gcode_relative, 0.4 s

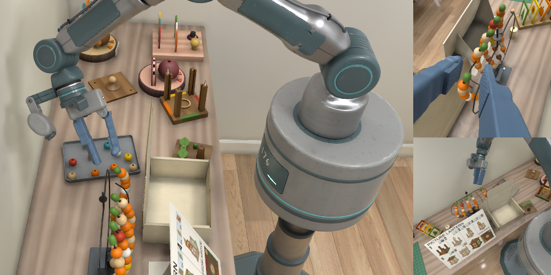R 598 -46 342, -21 68 -71, 94 -7 -34, 29. Base. Camera 734 757 1218, -32 -64 -70, -93 35 10

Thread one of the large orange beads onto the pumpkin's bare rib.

G91 G1 X-13.2 Y-76.5 Z-57.8 A0.8 B-6.5 C-8.9 S29.4
